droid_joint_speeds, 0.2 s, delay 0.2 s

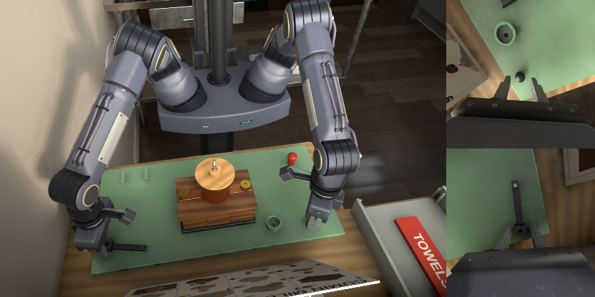R joints -10 56 -51 67 25 63 71, 575 -368 30, 0 0 -100, 97 -22 0, 40. L joints -26 58 -33 66 8 64 62, 600 133 52, 0 0 -100, -86 51 0, 43. Torso joints 512. Base. Camera 977 -151 758, -67 11 -74, 17 99 0

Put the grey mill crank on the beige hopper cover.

[0.01, 0.01, 0.00, -0.02, 0.00, 0.01, 0.00, 1.00, 0.00, 0.00, 0.00, 0.00, 0.00, 0.00, 0.00, 0.61, 0.000, 0.000, 0.000, 0.00]
